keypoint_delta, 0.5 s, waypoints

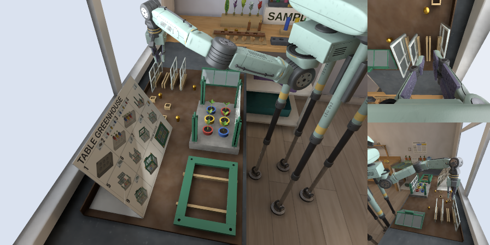R -132 559 1055, 4 98 17, -98 1 20, 20. Base. Camera 750, -2 69 72, 100 2 0

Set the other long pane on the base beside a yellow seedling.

R463510553498500500498499500
